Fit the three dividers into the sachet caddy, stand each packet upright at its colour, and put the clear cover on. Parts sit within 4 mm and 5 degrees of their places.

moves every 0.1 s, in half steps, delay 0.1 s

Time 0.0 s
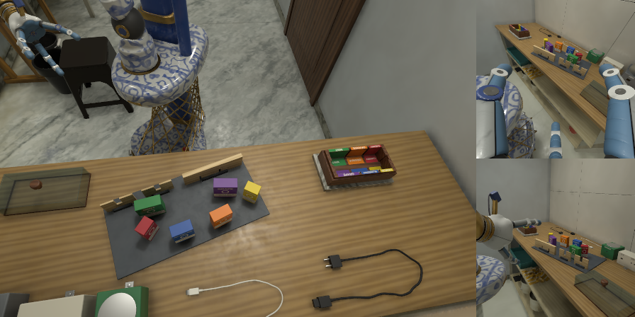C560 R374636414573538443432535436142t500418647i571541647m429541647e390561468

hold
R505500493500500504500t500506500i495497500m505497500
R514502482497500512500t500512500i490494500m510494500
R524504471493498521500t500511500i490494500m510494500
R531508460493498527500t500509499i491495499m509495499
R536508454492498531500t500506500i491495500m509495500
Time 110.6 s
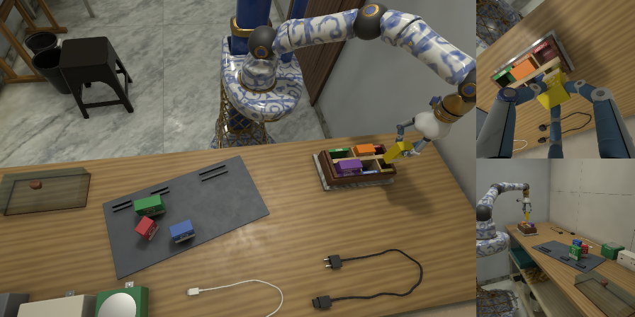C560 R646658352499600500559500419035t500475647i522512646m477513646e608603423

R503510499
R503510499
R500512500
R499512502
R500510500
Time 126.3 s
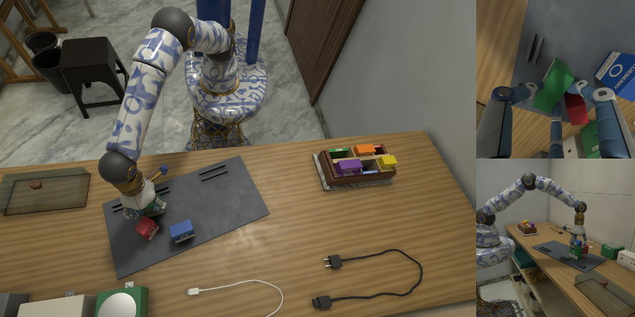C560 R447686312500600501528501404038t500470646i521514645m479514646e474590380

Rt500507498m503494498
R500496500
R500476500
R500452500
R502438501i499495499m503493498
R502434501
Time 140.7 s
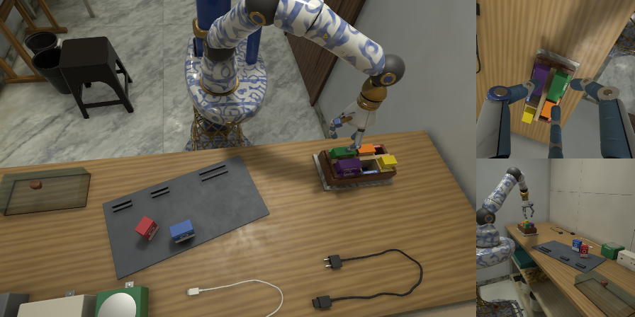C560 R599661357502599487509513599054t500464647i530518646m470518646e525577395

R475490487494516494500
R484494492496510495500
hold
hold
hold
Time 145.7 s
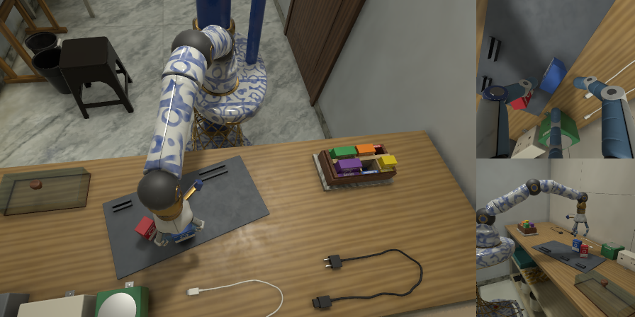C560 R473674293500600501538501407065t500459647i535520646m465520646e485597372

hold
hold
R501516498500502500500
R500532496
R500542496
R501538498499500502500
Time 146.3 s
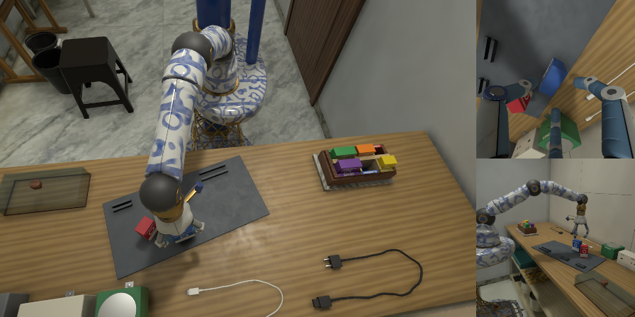C560 R473677293500600501537501407065t500459647i535520646m465520646e485598371

R502534501
R500530500
R498518499
hold
hold
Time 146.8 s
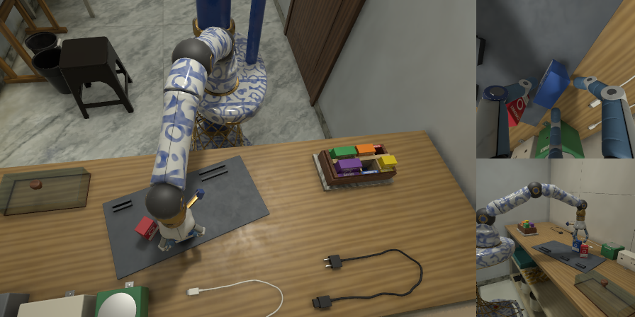C560 R473686292499600500537501407065t500459647i535520646m465520646e485601370

Rt500503500i498499500m502499500
Rt500505500i496498500m504498500
Rt500505500
Rt500505500i496498500m504498500
Rt500505500i496498500m504498500
Rt500505500i496497500m504498500
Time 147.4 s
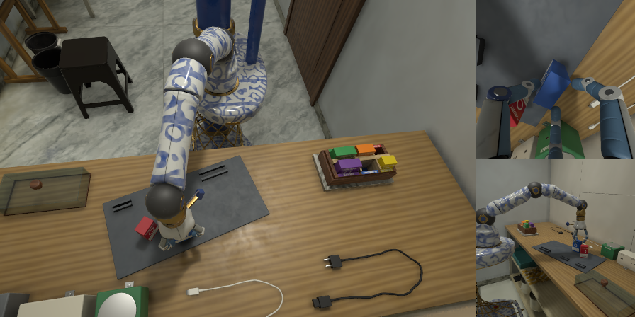C560 R473686292499600500537501407056t500465647i531518646m469518646e485600370

Rt500505500i496497500m504498500
Rt500505500i496498500m504498500
Rt500500499i499499500m504497500
Rt500499499i501500500
Rm504497500
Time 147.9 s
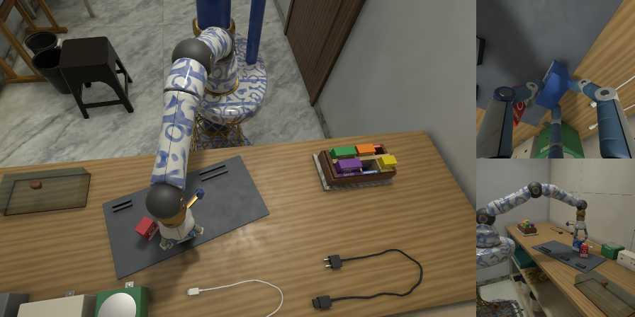C560 R473686292499600500537501407046t500470647i527516647m474516647e485600370

Rt500501500i499499500m500499500
Rt500506499i494496498m504497498
Rt500508498i490494497m507495497
Ri492495497
Rt500508498i495496499
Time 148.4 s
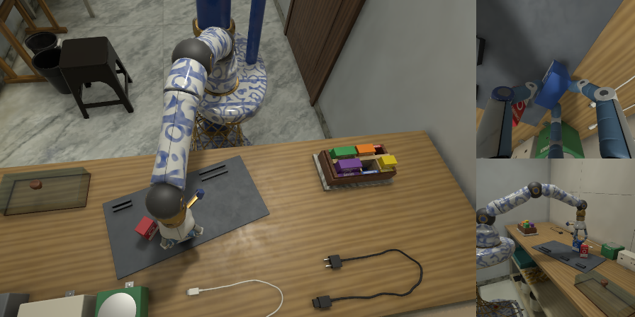C560 R473686292499600500537501407041t500469646i524515646m477515646e485600370

Ri498496499m504495498
hold
Rt500507498i499495499m503494499
R500496500
R502474501
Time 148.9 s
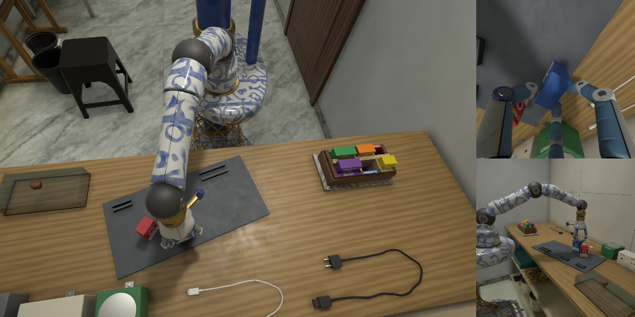C560 R473686292499600500537501407039t500470647i522514645m479514646e485600370

R502450501i499495499m502493498
R500434500
R500430500
R500428500
R501428503
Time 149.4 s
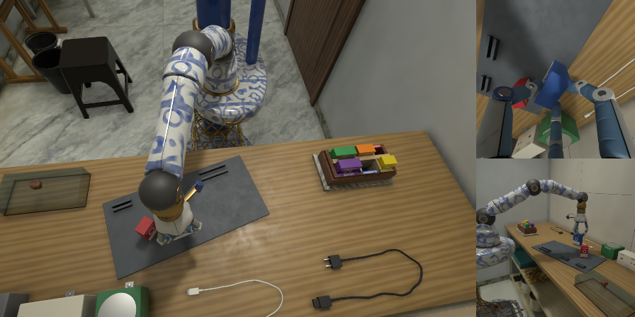C560 R474671292499600500537500407039t500469647i522513645m479513646e486597372

R503428502
R511428504498502499500i500495499m501494498
R536436517490502497500
R561446530483504494500
R586462540476504490500
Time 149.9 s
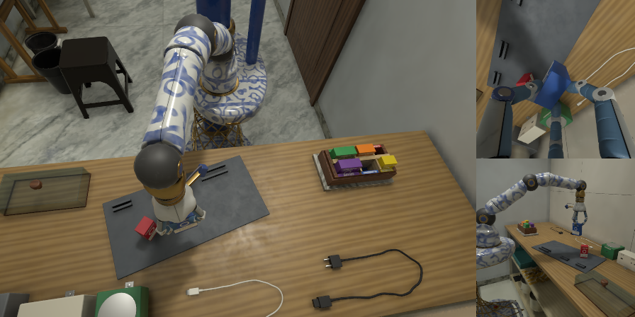C560 R479654294500600495536495407039t500469647i523513645m479513645e487590376

R597476544472504488500
R600484546472506488500
R604484548472506488500
R602486547472504488500
R602484547472504485500
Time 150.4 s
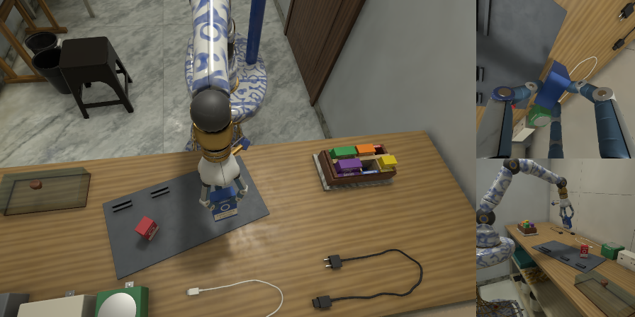C560 R505648305509595469530468410039t500469647i523513645m479513645e495569401

R602484547472504485500
R602486547473504486500
R599486545473504486500
R592486541475504487500t500509497m500494500
R574490533479502488500
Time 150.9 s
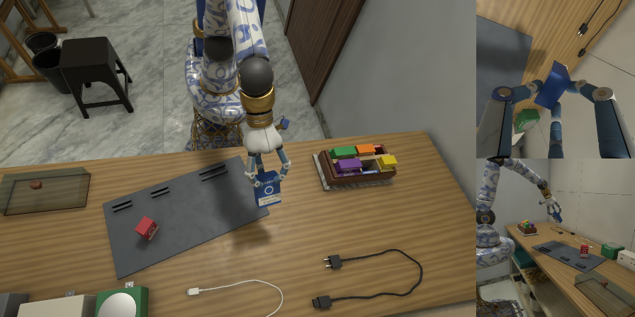C560 R534643317519581444520441422039t500469647i523513645m478513645e501559424

R554492523486502492500
R526496511493500496500
hold
R500500500
hold
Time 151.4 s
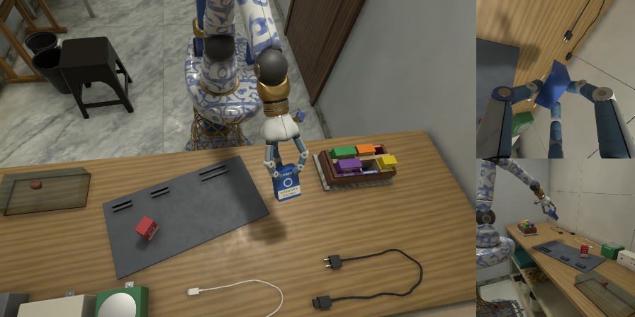C560 R541642320522576438517435426039t500469647i523513645m478513646e502559428

B500501500
B500507500
B500518500
B499530501
B499537501
B499539501
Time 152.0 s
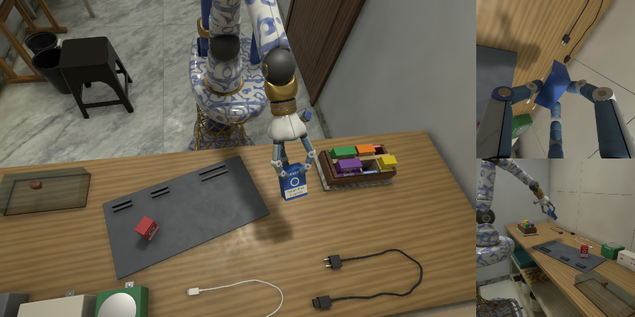C560 R548642321522576439517435426039t500469647i523513645m478513646e509559428

B500536500
B500527500
B500515500
hold
Ri500496500m501494498
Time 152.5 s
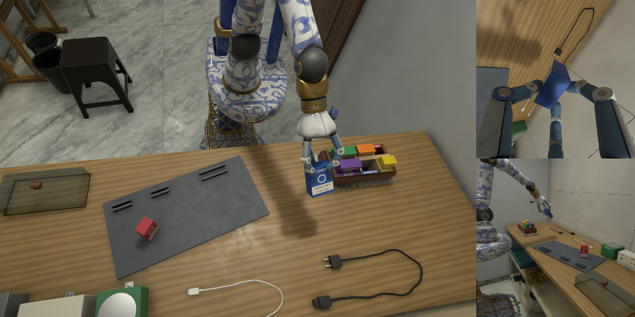C560 R565642323522576439518435426039t500469647i523513645m478513646e525559431

hold
hold
hold
hold
R523502509506502501500
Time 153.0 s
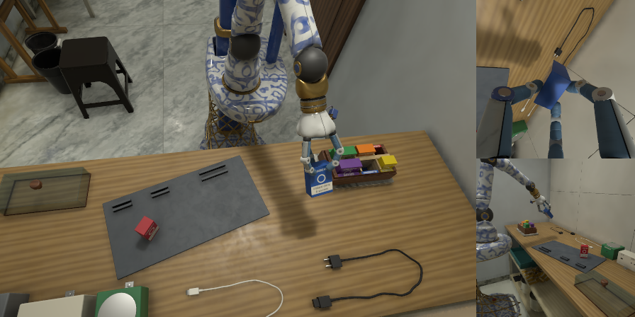C560 R564642323522576439517435426039t500469647i523513646m478513645e525559431

R548504517514502504500
R573506526523502505500
R585508530529504506500
R592510533530504509500
R596510535530504509500
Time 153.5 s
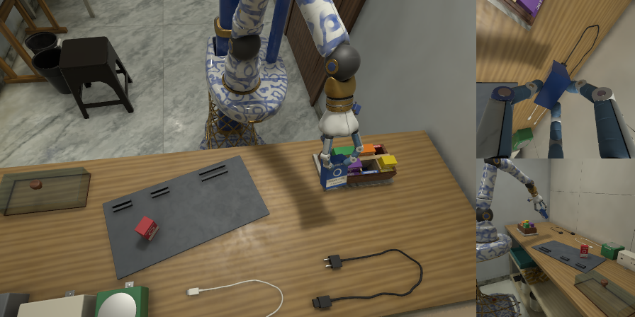C560 R580644329517586453518450415039t500469647i523513646m478513645e529560426

R596510535530506509500
R594510534529506506500
R595510532529504506500
R595510532528504508500
R592510533530504509500
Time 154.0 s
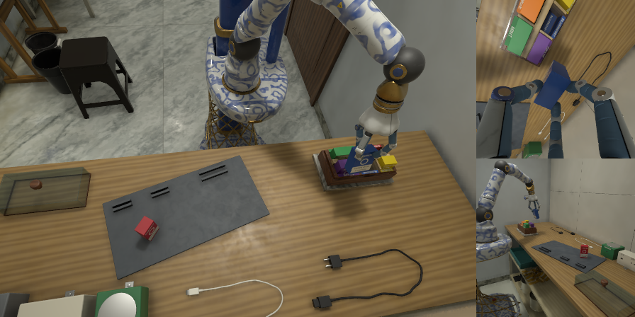C560 R605647338508597477516476404039t500469647i523513646m478513645e542568412

R592512533530506509500
R586520528525506508500
R576530525522504506500
R550538518514502504500
R524540507508500502500
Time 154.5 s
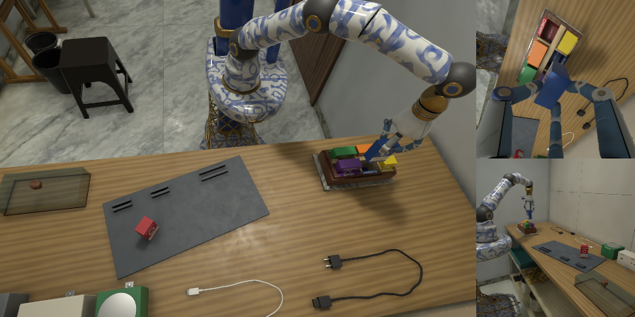C560 R628654347499600500512500401039t500469647i523513646m478513645e564588398

R506526501503500499500
hold
hold
hold
hold
hold
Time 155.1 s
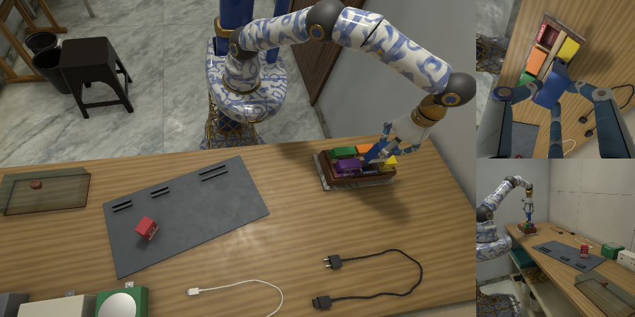C560 R629657347500600502512502401039t500469647i523513646m478513645e565589397

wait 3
R500500500
R499504497
R500508496
R500512496
R500512500
R500512500
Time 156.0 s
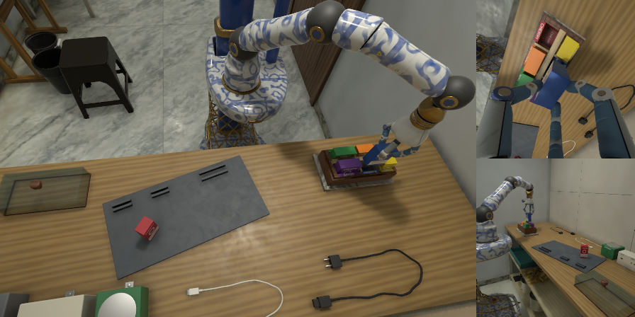C560 R629659347500600502512502401039t500469647i523513646m478513645e565590396

R500510500
R500510500
R499510502
R498510499
R498510499
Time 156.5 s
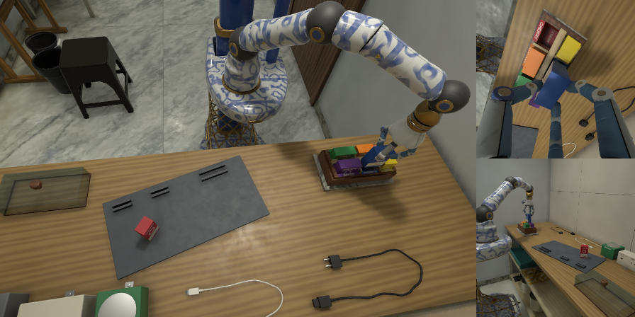C560 R629662347500600502512502401039t500469647i523513646m478513645e565590396

R500512500
R500510500
R500510500
R500508500
R499508502
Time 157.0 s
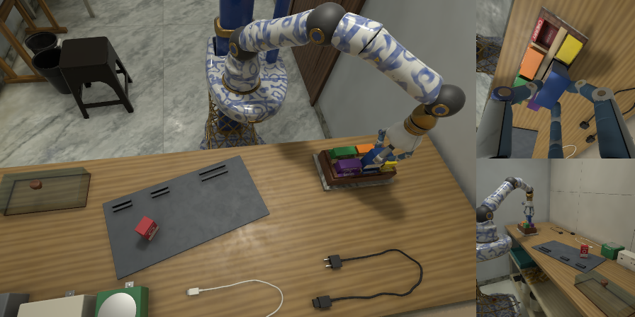C560 R629666347499600502512502401039t500469647i523513646m478513645e566591396

R499508502
R499508502
R501508503
R501508503
R500508500
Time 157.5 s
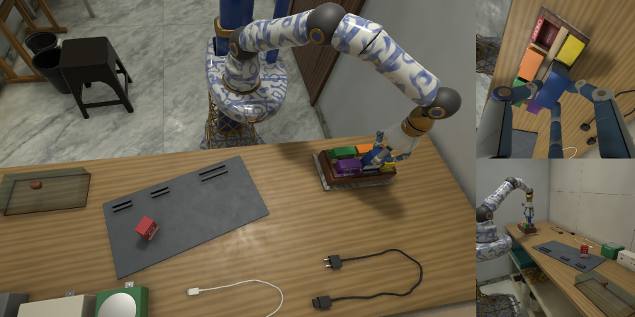C560 R629668347500600502512502401039t500469647i523513646m478513645e566591396

R498508499
R498510499
R500510500
R500510500
R500510500
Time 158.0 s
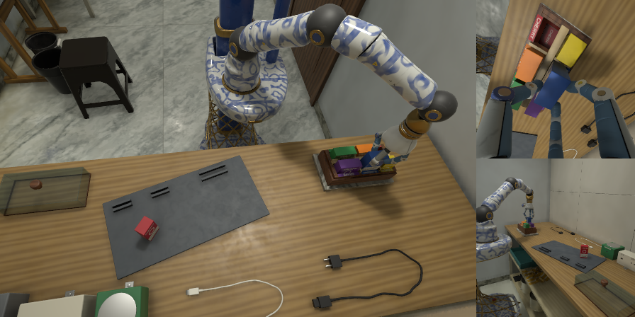C560 R629671347500600502512502401039t500469647i523513646m478513645e566591395

R500512500
R500512500
R500510500
R498510499
R498510499
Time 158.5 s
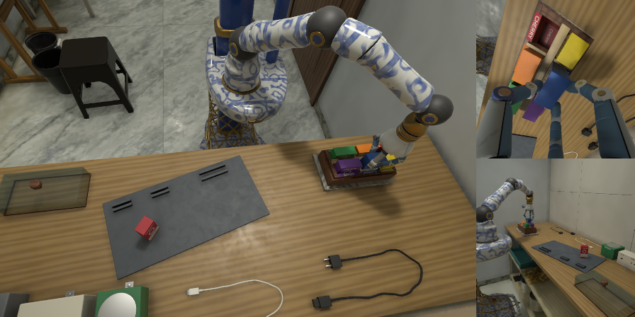C560 R629674347500600502512502401039t500469647i523513646m478513645e566592395

R500510500
R500512500
R500512500
R498510499
R498510499
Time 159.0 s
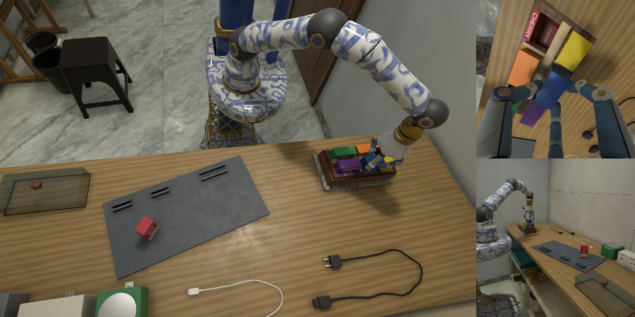C560 R629677347500600502512502401039t500469647i523513646m478513645e567593394

R500510500
R500510500
R500510500
R500512500
R500510500
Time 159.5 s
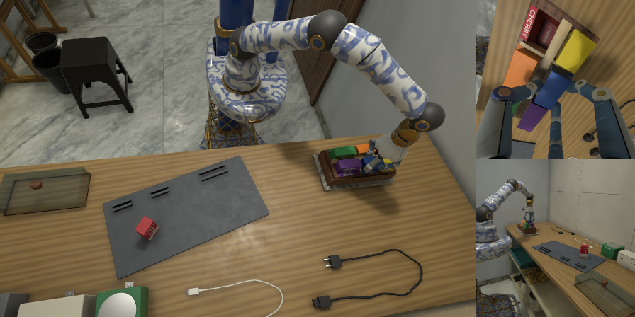C560 R629680347500600502512502401039t500469647i523513646m478513645e567594394

hold
R498502499
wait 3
Rt500505498i500497499m500497499
Rt500501500i500499500m500499500
Rt500499500i501500500m499500500
Rt500499500i502501500m498501500
Rt500499500i503501500
Rt500498500i503501500m497501500
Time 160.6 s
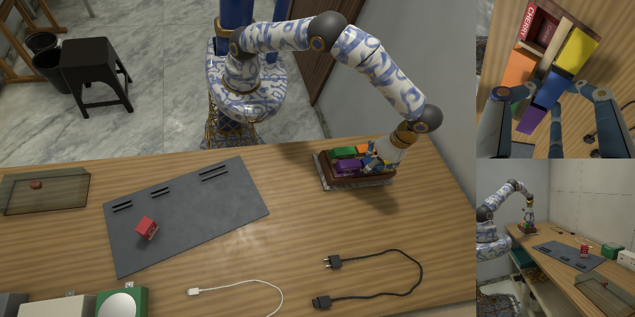C560 R628681347500600502512502401042t500467647i523514646m478514646e567594393

Rt500496499i504502500m496502500
Rt500497500
Rt500499500i504502501m496502501
Rt500501500
R499490502i502501500
